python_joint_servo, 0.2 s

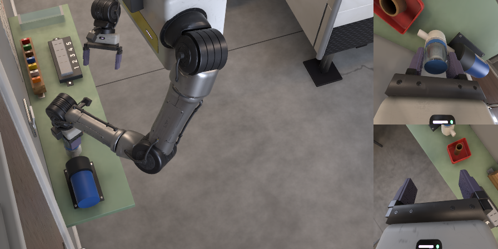R joints -50 40 -17 134 -152 33 -25, 152 -184 204, 43 55 -72, 79 -61 0, 94. L joints 20 6 -64 85 21 -89 75, 351 -33 107, 1 0 -100, -23 97 0, 49. Torso joints 681. Base. Camera 546 993 1803, -28 -44 -85, -87 50 2
right.servo_j([-0.866, 0.690, -0.291, 2.336, -2.650, 0.573, -0.435])
right.gripper.move(0.094)
left.servo_j([0.357, 0.109, -1.111, 1.491, 0.363, -1.558, 1.306])
left.gripper.move(0.049)
torso.move(0.681)
base.move(0.000, 0.000, 0.000)

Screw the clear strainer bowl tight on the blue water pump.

right.servo_j([-0.870, 0.691, -0.290, 2.337, -2.651, 0.572, -0.435])
left.servo_j([0.431, 0.143, -1.224, 1.494, 0.455, -1.519, 0.954])
left.gripper.move(0.039)
